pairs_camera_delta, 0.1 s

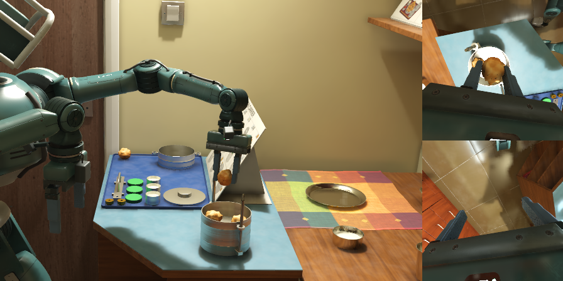R -289 148 1196, -4 95 31, 18 -30 94, 110. L 38 99 1580, -10 98 15, -95 -14 29, 40. Base. Camera 797, 5 -95 -31

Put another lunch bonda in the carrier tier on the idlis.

R: position x=+0 y=+0 z=+0 | L: position x=-1 y=+20 z=+7 grip=-1 | base forward=+0 left=+0 turn_left=+0.0
